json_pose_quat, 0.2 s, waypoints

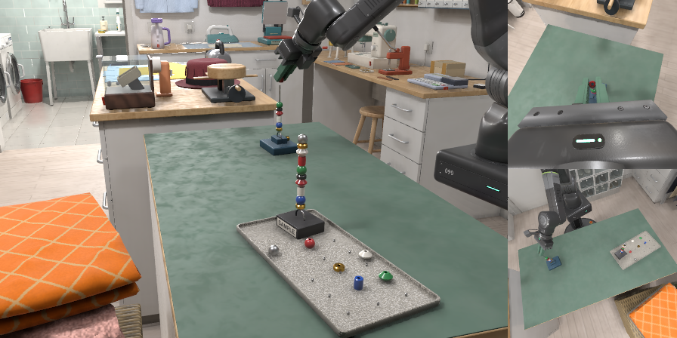R 480 -397 209, 13 -67 -73, -98 -20 0, 12. Base. Camera 1128 736 407, -42 -84 -34, -89 45 0
{"arm": {"position": [0.480, -0.397, 0.209], "rotation": [0.233, 0.721, -0.588, 0.283], "gripper": 0.012}, "base": [0.000, 0.000, 0.000]}

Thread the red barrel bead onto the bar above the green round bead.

{"arm": {"position": [0.482, -0.402, 0.203], "rotation": [0.233, 0.721, -0.587, 0.284], "gripper": 0.000}}
